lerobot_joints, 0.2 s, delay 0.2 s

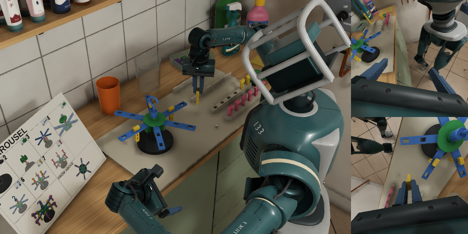R joints 94 71 -75 123 -78 105 -42, 352 -295 214, 0 0 -100, 100 9 0, 11. L joints 106 66 -112 109 -32 73 -117, 348 173 185, -37 -71 -60, -65 66 -38, 110. Torso joints 449. Base. Camera 138 927 1091, 19 -75 -63, -97 -24 0
{"right_j1.pos": 94.2, "right_j2.pos": 71.2, "right_j3.pos": -74.5, "right_j4.pos": 123.2, "right_j5.pos": -77.7, "right_j6.pos": 105.5, "right_j7.pos": -41.5, "right_grip.pos": 10, "left_j1.pos": 105.6, "left_j2.pos": 65.8, "left_j3.pos": -112.0, "left_j4.pos": 109.1, "left_j5.pos": -32.0, "left_j6.pos": 73.1, "left_j7.pos": -117.2, "left_grip.pos": 100, "t1.pos": 448.9, "forward.pos": 0.0, "left.pos": 0.0, "turn_left.pos": 0.0}

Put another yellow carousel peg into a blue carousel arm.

{"right_j1.pos": 94.8, "right_j2.pos": 50.2, "right_j3.pos": -76.6, "right_j4.pos": 114.7, "right_j5.pos": -79.6, "right_j6.pos": 103.9, "right_j7.pos": -42.5, "right_grip.pos": 0, "left_j1.pos": 105.8, "left_j2.pos": 65.8, "left_j3.pos": -111.9, "left_j4.pos": 109.1, "left_j5.pos": -31.9, "left_j6.pos": 73.2, "left_j7.pos": -117.1, "left_grip.pos": 100, "t1.pos": 447.7, "forward.pos": 0.0, "left.pos": 0.0, "turn_left.pos": 0.0}
